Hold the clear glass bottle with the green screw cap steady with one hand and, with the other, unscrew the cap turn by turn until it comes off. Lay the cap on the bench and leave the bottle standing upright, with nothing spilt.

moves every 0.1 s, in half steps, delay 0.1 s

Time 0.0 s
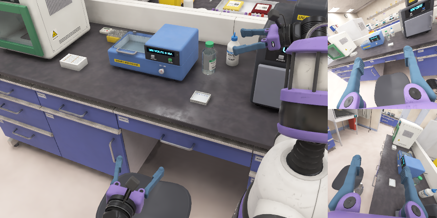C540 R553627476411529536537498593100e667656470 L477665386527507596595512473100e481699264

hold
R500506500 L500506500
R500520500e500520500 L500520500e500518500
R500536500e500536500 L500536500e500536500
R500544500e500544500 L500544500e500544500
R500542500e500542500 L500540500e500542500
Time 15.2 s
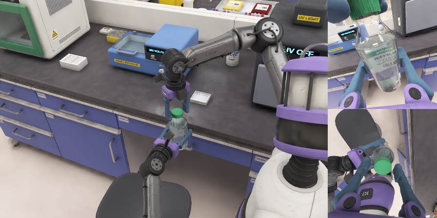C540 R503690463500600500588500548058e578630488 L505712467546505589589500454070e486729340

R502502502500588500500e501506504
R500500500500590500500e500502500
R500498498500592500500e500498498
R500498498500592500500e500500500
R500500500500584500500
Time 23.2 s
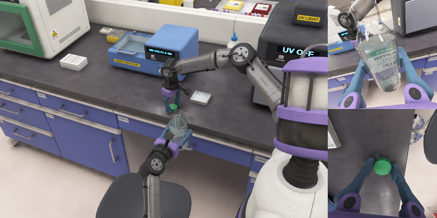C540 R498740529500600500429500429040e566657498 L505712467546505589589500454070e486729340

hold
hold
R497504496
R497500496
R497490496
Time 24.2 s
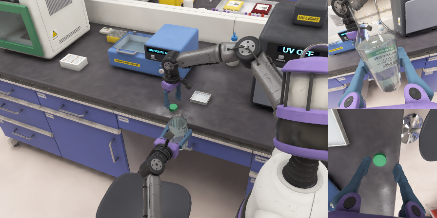C540 R498727526497600503430500429058e571651497 L505712467546505589589500454070e486729340

R518426429514490520500
R520428429514492520500
R520428427515492522500
R518428427515492522500
R518428427514490520500
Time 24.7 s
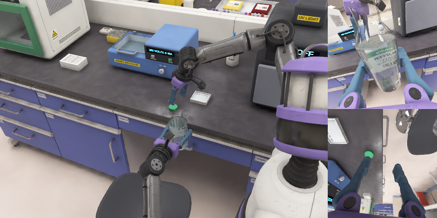C540 R504706506475596516437497423058e593636495 L505712467546505589589500454070e486729340

R518428427514490520500
R518430425515492522500e556482485
R517432423516492521500
R516440419517490523500
R513448412517488525500
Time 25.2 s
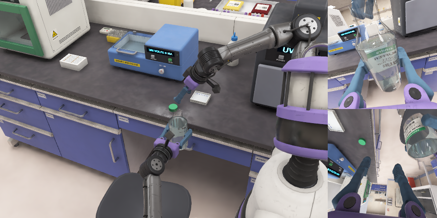C540 R509687485454584528444497417058e609629490 L505712467546505589589500454070e486729340

R510462406519488525500
R502480408519490525500
R484508432515492522500e472474481
R469532459509492516500e443502511
R463544489e437526533
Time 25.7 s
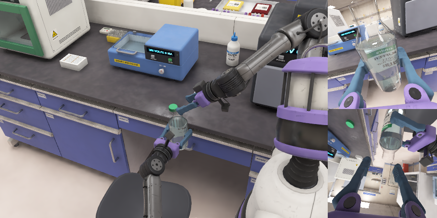C540 R508682463434566535453500412058e611620482 L505712467546505589589500454070e486729340

R465542509500498502500e447530533
R474530513e465520519
R483518507
R493510504
hold
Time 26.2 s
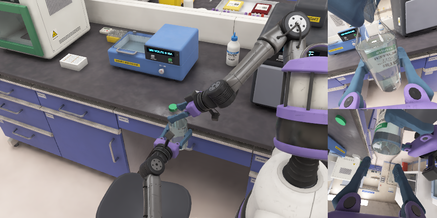C540 R500691464432565535454500411058e599625488 L505712467546505589589500454070e486729340

hold
hold
hold
R500498500500500500471
hold
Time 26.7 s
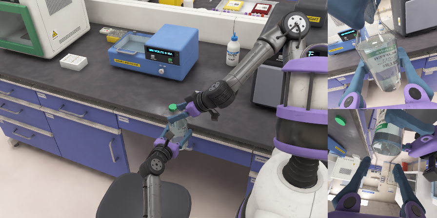C540 R500691464432565535454500411058e598625488 L505712467546505589589500454070e486729340

hold
hold
hold
hold
L500498500500500500530
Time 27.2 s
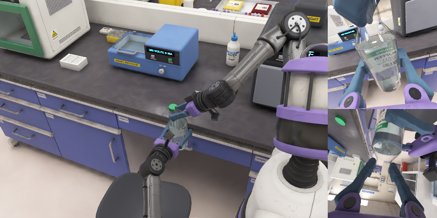C540 R500691464432565535454500411033e599625488 L505712467546505589589500454070e486729340

hold
hold
hold
hold
hold
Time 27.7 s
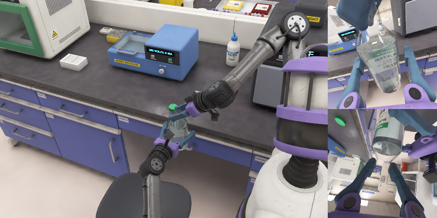C540 R500691464432565535454500411033e598625488 L505712467546505589589500454100e486729340

R503496504
R506498509500504502500
R513498522500508502500
R519496535500512500500
R526496550500518500500
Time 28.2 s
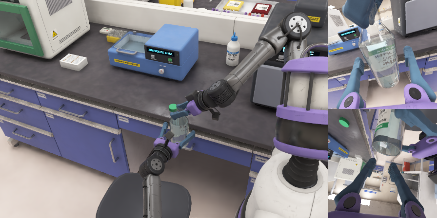C540 R502691468433564538451500413033e600626489 L505712467546505589589500454100e486729340

R529496566500522500500
R524498581500526500500
R516498593500528500500
R504498599502528500500e511522514
R495498605502528500500
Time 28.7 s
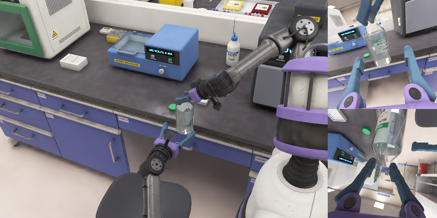C540 R508691490444564552432500427033e609632492 L505712467546505589589500454100e486729340

R491500606500528500500
R489498606500528500500
R491498606502528502500
R493498606502528502500
R498496604500530500500
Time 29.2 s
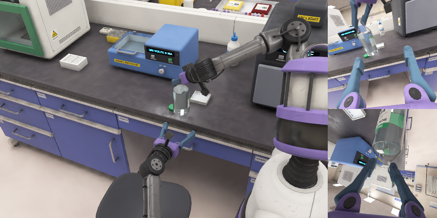C540 R506692520460564565415500448033e605634494 L505712467546505589589500454100e486729340

R504494603500530500500e473506505
R513496604502530502500
R523498604502530502500
R530496600502532500500
R538496596500532500500
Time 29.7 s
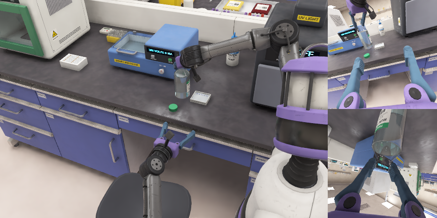C540 R510692550481565574403500475033e598636496 L505712467546505589589500454100e486729340

R545496595500532502500e484516509
R555496591502532502500e488520511
R560498586502532500500
R564496583502532500500
R565494581502530500500
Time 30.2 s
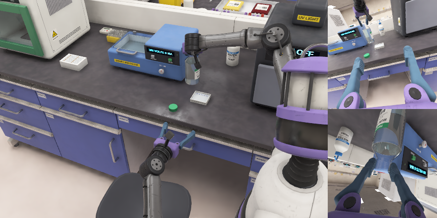C540 R525693576505565576400500506033e593640498 L505712467546505589589500454100e486729340

R566496576500530500500
R561498569500528500500
R553500563502524500500
R543506551502520500500
R529518535502512500500
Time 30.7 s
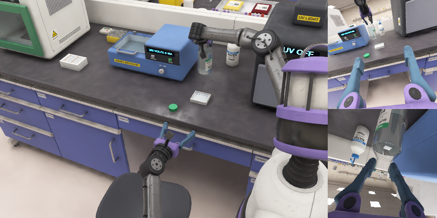C540 R542693596525565572405500532033e586647500 L505712467546505589589500454100e486729340

R516528519502506500500
R508532509
R503524505
R504514507
R503506505
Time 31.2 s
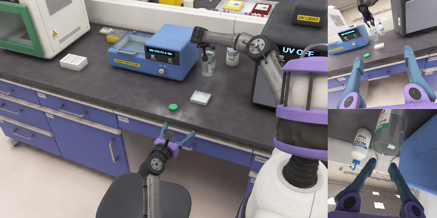C540 R546701601528564571407500537033e583652502 L505712467546505589589500454100e486729340

hold
L500500500
hold
hold
R500504500500500500533
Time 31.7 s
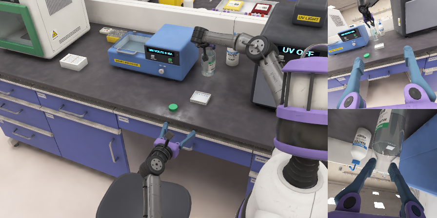C540 R546701601528564572407500536033e582653502 L505712467546505589589500454100e486729340

hold
hold
hold
hold
hold
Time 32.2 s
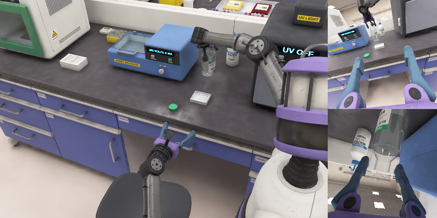C540 R546702601528564572407500536066e582653502 L505712467546505589589500454100e486729340

R499496496
R496488491e510496500
R492474479
R489462467
R484450460
